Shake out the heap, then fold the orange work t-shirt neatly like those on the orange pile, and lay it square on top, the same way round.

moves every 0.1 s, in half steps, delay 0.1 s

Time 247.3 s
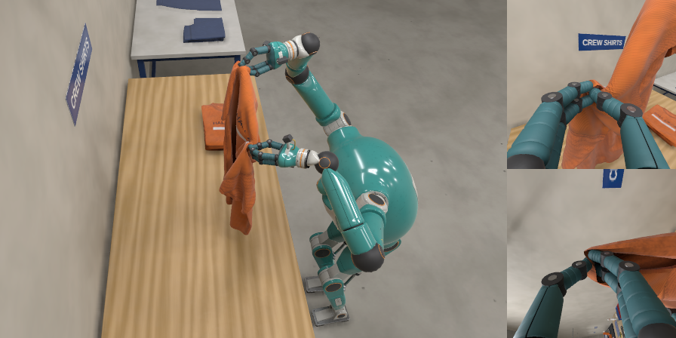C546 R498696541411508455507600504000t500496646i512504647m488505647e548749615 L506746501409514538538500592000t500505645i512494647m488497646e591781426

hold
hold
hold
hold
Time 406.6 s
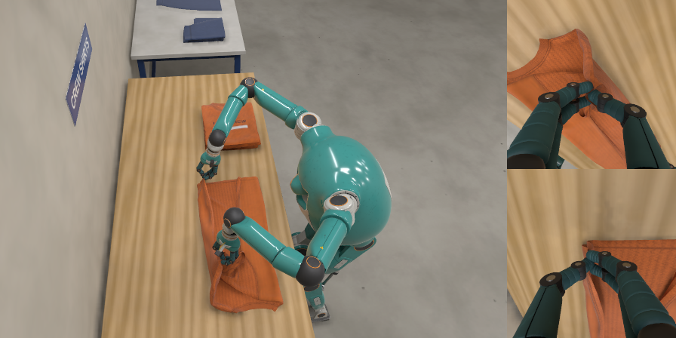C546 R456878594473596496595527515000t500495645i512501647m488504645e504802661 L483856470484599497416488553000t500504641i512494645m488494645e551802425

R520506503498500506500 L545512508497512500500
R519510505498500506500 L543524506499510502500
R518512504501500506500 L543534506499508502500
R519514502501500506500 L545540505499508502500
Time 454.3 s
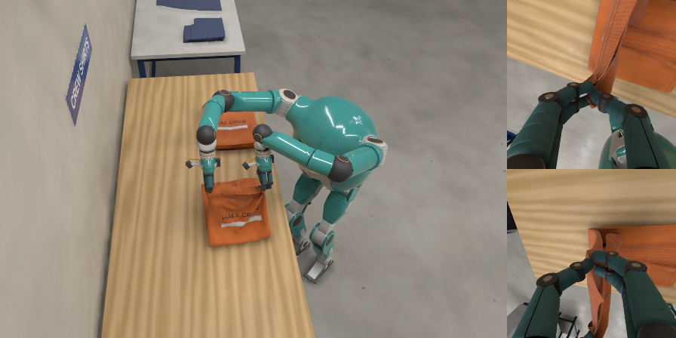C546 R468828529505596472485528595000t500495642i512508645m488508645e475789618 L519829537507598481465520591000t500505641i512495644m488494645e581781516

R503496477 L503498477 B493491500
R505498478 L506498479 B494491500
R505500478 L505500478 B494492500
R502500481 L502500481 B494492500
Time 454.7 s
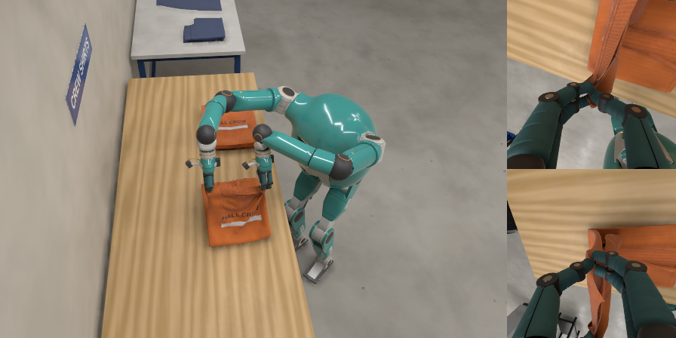C546 R467828530504596472485528595000t500496642i512508645m488508645e477790618 L518829537507598481465520592000t500505641i512495644m488494645e582783518

R502498481 L504500482 B494493500
R504500482 L504498482 B495493500
R504500485 L502500484 B495494500
R503500487 L501500486 B496495500
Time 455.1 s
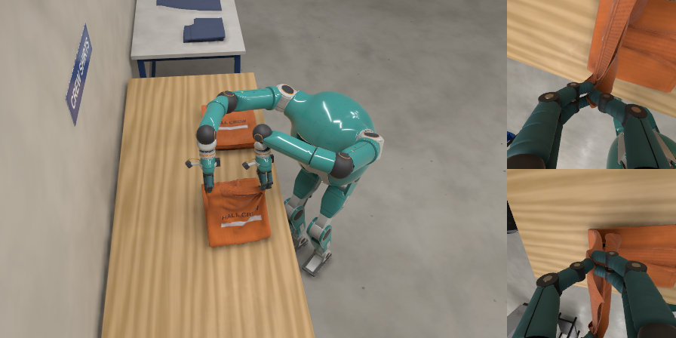C546 R467828530504596472485528595000t500496642i512508645m488508645e479790617 L518829537507598481465520591000t500505641i512495644m488494645e583783521

R500500490 L502500488 B496495500
R503500490 L503500490 B497496500
R502500491 L503502492 B498497500
R501500493 L502500494 B498497500
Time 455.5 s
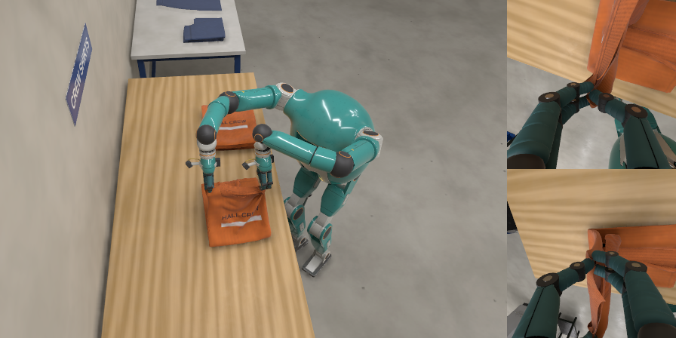C546 R468828530504596472485528595000t500496642i512508645m488508645e481790617 L518829537507598481465520591000t500505641i512495644m488494645e584783523

R499500494 L501500493
R500500497 B499499500
hold
R501500498
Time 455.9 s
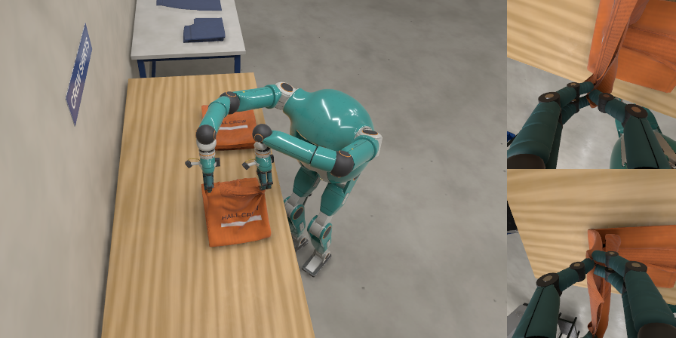C546 R467828530504596472485528595000t500496642i512508645m488508645e481790616 L518829537507598481465520591000t500505641i512495644m488494645e584783523

hold
L500500500
hold
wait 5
R499504514498498499500 L498502519498498499500e494488511
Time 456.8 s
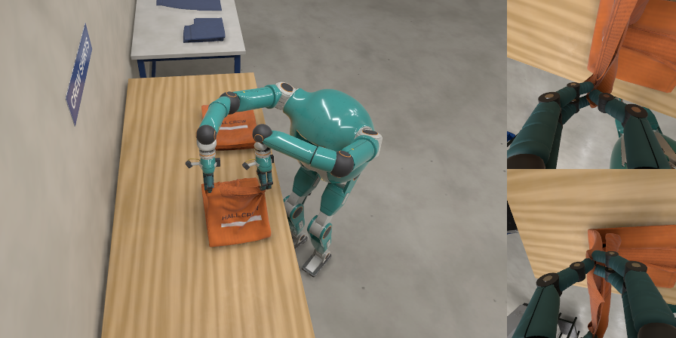C546 R467828530504596472485528595000t500496642i512508645m488508645e481790616 L518829536507598481465520591000t500505641i512495644m488494645e584783523

R497506526497498500500 L497506536497498498500e488476521
R494510533496498499500 L494508543494498498500e487472526
R495512532 L493510538e487472526
R496514530498500499500 L494512533498500499500
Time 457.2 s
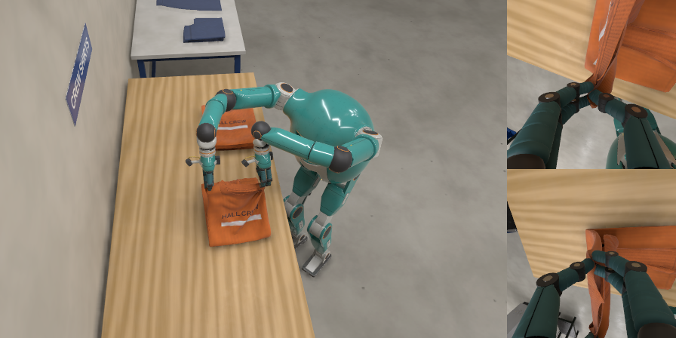C546 R467830535505595470484530594000t500496642i512508645m488508645e475791625 L518831543509597478464523590000t500505641i512495644m488494645e582778528

R496514528497500500500 L494514533498500499500
R495514529496500499500 L495516535498500499500
R494514531 L494514536497500500500
R495520532497500498500 L494518533496500499500
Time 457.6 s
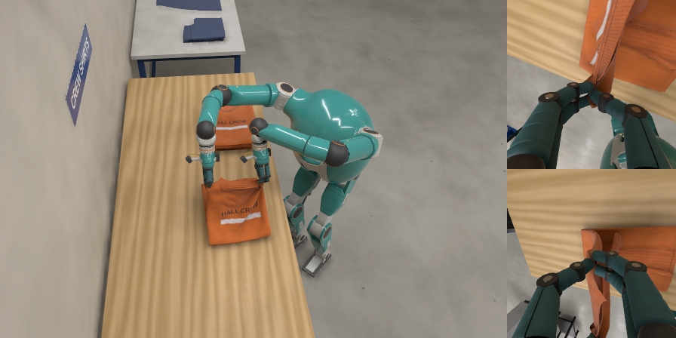C546 R466832540505595468484532593000t500496642i512508645m488508645e471792632 L517833550509597477464525590000t500505641i512495644m488494645e579778531

R495526529496500499500 L494524531
R496528528496500499500 L495528529497500498500
R496528528496500499500 L495528529497500498500
R495526529496500499500 L495528529496500499500
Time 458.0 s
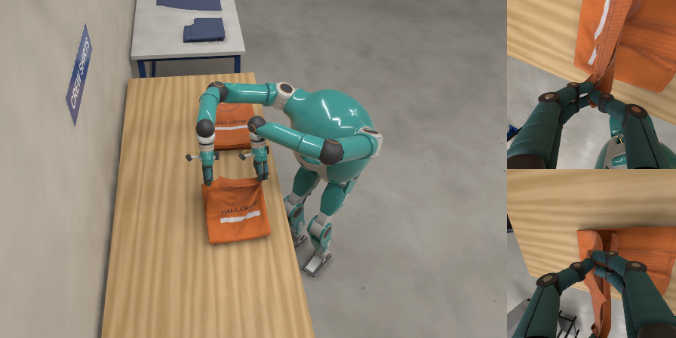C546 R465837547506594466485535592000t500496642i512508645m488508645e467795641 L516838556510596474465528589000t500505641i512495644m488494645e574779534

R495528529496500499500 L494528531496500499500
R495528529496500499500 L495528529494500498500
R495528529497498498500 L495528529
R495526529497498498500 L494528531497500498500
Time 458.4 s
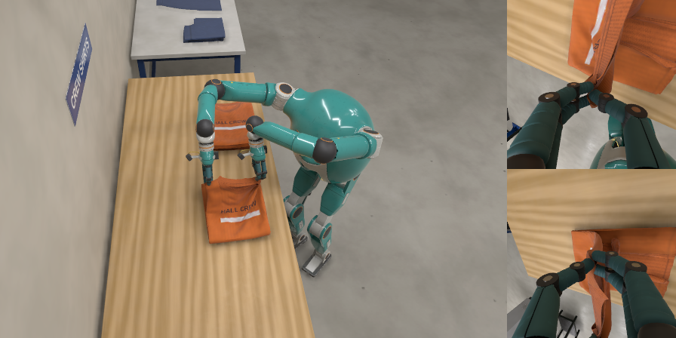C546 R464844554506592462485538591000t500496642i512508645m488508645e463798651 L514845563512595470465532588000t500505641i512495644m488494645e568782539

R496528528496500499500 L494528531497500498500
R496528528496500499500 L495528529496500499500
R495528529496500499500 L495526529496500499500
R495528529496500499500 L495526529496500499500
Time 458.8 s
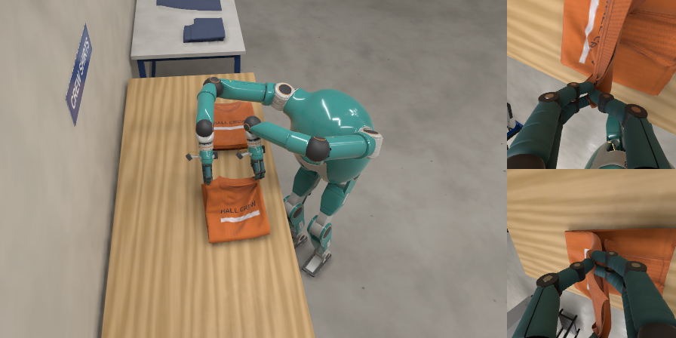C546 R463849559507591460485541590000t500496642i512508645m488508645e462800657 L513850569513594468465534587000t500505641i512495644m488494645e565784543

R495528529496500499500 L494528531496500499500
R495530529496500499500 L495530532494500498500
R494532531494500498500 L495532532
R495532532494500498500 L495532532497500498500
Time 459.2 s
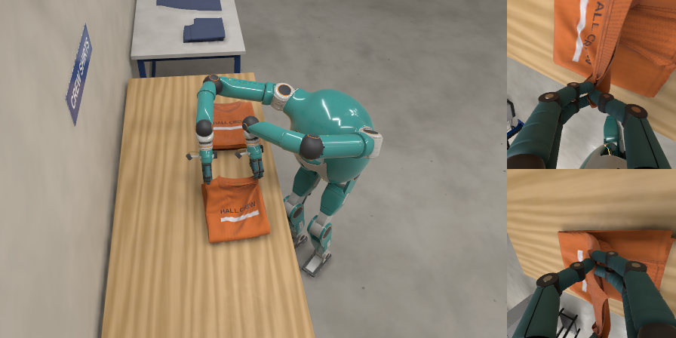C546 R462855565507590457485544589000t500496642i512508645m488508645e461803665 L512856576514592464466538586000t500505641i512495644m488494645e560787548

R495532532496500499500 L495532532494500498500e479512537
R495532532494500501500 L494532533494500498500
R495532532493500499500 L494532533496500499500
R495532532 L494532533496500499500
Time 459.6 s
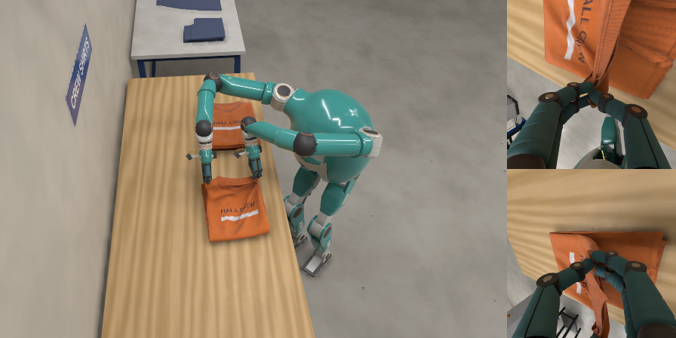C546 R461862572508588453486548587000t500496642i512508645m488508644e461805674 L511863583515591461467542584000t500505641i512495644m488494645e555790556

R494534531496500499500 L495532532494500498500
R494534531494498498500 L495532532495500496500
R495532532494500498500 L494532533496500499500
R496530530496500499500 L494530531496500499500
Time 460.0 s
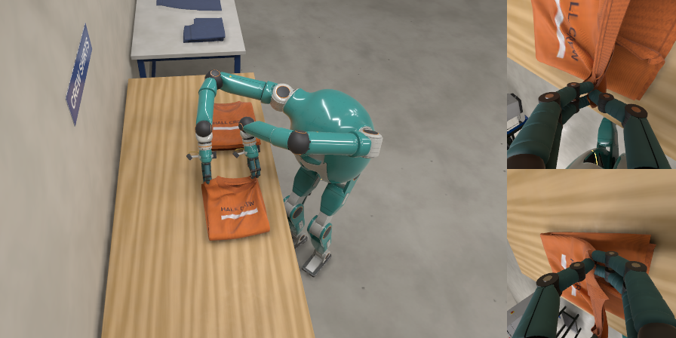C546 R460869578509586449486552584000t500496642i512508645m488508644e462807682 L511870589517589458467546583000t500505641i512495644m488494645e551795564

R497526526496500499500 L495526526496500499500
R496516515 L498516516
hold
hold
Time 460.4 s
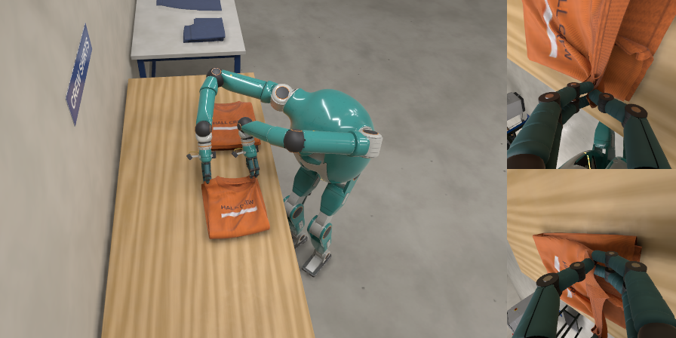C546 R459875584509584446487555583000t500496642i512508645m488508644e464808687 L510876595518587455467548581000t500505641i512495644m488494645e548799570

hold
hold
hold
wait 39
R499506507499500502500 L499506507498500499500
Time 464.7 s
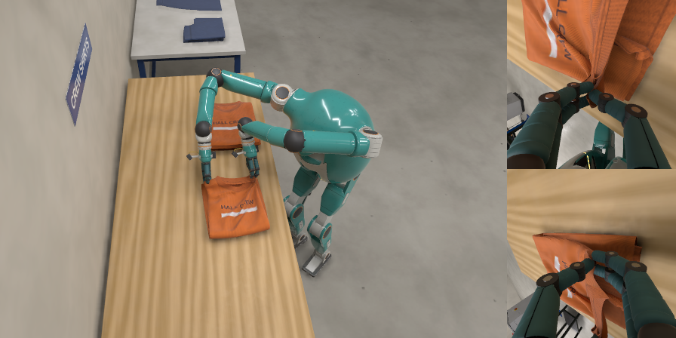C546 R459875583509584446487554583000t500496642i512508645m488508644e464808687 L510876595517588455468548581000t500505641i512495644m488494645e548799570

R498514512 L497514513
R498518516497498500500 L498518516497500498500
R496516515 L497516513
R497516513498500499500 L499516514498500499500
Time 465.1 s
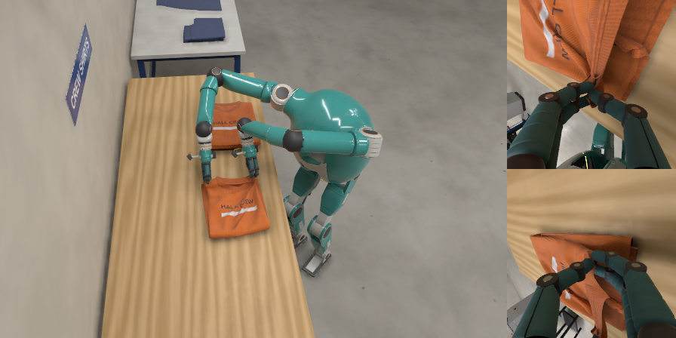C546 R459877585509583445486555582000t500496642i512508645m488508644e464808689 L509878597518587454468550581000t500505641i512495644m488494645e547801573

R497516513498500499500 L499516514498500499500
R497518513497500500500 L499516514
R496516515497500500500 L498516516498500499500
R496518515497500500500e503498510 L498520516
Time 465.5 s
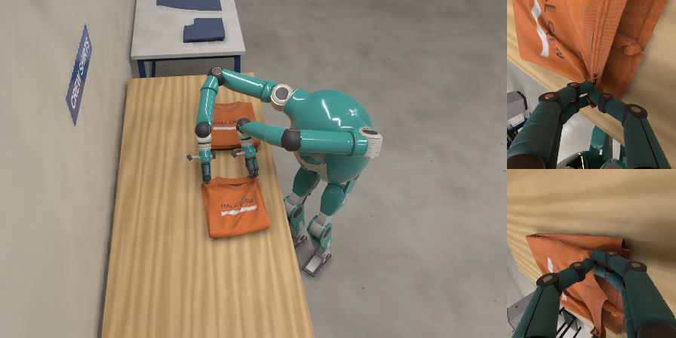C546 R458881588509582444486557581000t500496642i512508645m488508644e465809692 L509882600519586453469551580000t500505641i512495644m488494645e546805578

R496522515e502496507 L499522514498500499500
R497522513497500500500 L499522514497500500500
R496520512 L499520514497500500500
R498514509498500499500 L498512509
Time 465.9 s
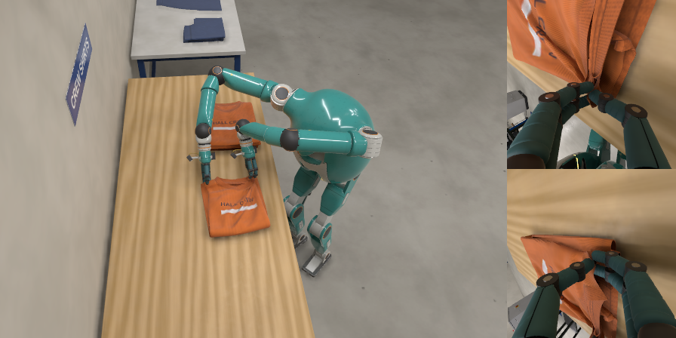C546 R458885591509581442486558580000t500496642i512508645m488508644e465808693 L509886603520585451469552579000t500505641i512495644m488494645e546808582

L499504504
hold
hold
L500500500
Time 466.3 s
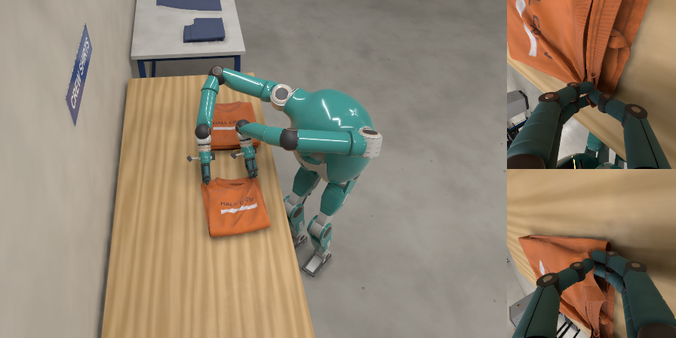C546 R457886592510581442486559580000t500496642i512508645m488508644e465809693 L508887604520585451469553579000t500505641i512495644m488494645e546809584

hold
Rt500518489i500483491m500484492 Lt500482490i500516492
Rt500507496i500494496m500494497 Lt500494496i500505497m500506496
R500498500t500485502i500512500m500513501 Lt500514503i500485502m500487501
Rt500472504i500524502m500524502 Lt500528504i500475502m500475502
Rt500469504i500526502m500526502 L500500497t500530504i500471502m500472502
Rt500480502i500517501m500517501 L500500497i500481501
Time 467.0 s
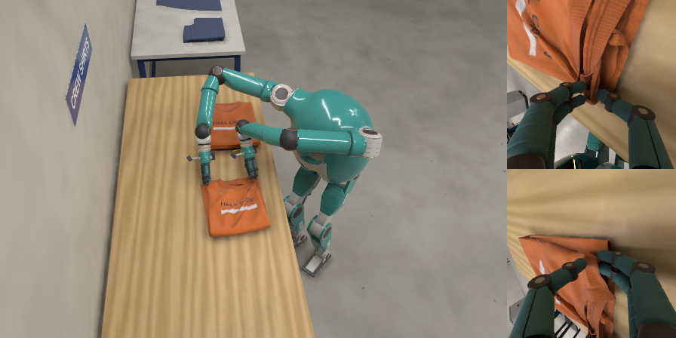C546 R457886592510581442486559580027t500478645i512522646m488522646e466809693 L509887605520585451469553579026t500522645i512480646m488479646e546809583

R500498500t500493500i500507500m500507500 Lt500508500i500491500m500492500
R499496502503500500500t500499500 L500498500t500501500i500498500
L500496503m500501500
R499496502 L500496503t500497500i500502500m500502500
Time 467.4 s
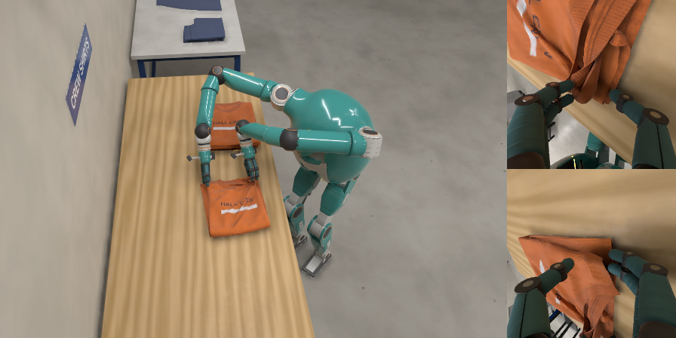C546 R457886592510581443486558580050t500466645i512533646m488533646e466808693 L508887604520585451469553579051t500535645i512467646m488466647e546809583

L499496502t500494499i500505499m500505499
R499496502 L499496502t500499500i500501500m500501500
R499496502 L500496503t500502500i500499500m500499500
R499496502502500501500 L500496503502500501500
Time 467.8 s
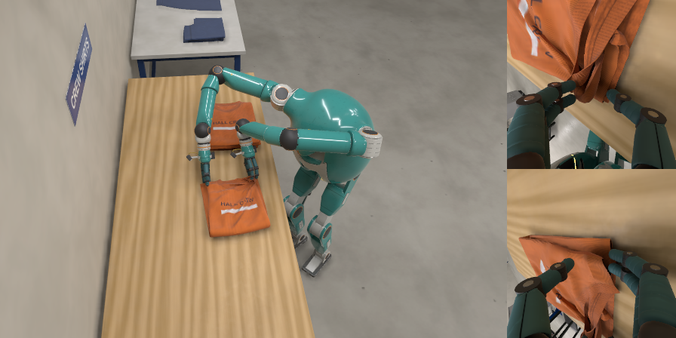C546 R457885592510581443486558580050t500466645i512533646m488533646e466808694 L508886605520585451469553579047t500532645i512469646m488468646e546809584

R502496501 Lt500502500
R502496501 L500496500
R500494503501500498500 L500494503503500500500
R498488506504500501500 L498488506504500501500
